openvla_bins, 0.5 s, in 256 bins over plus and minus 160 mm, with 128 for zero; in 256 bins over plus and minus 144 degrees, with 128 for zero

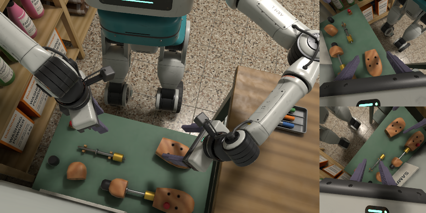R -161 38 749, 11 36 93, 31 87 -37, 44. L 51 107 818, -48 7 88, 56 -74 36, 96. Base. Camera 907, 4 -37 -93

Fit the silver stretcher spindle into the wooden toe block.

142 176 168 129 136 143 88 132 141 143 132 124 123 191 128 128 128
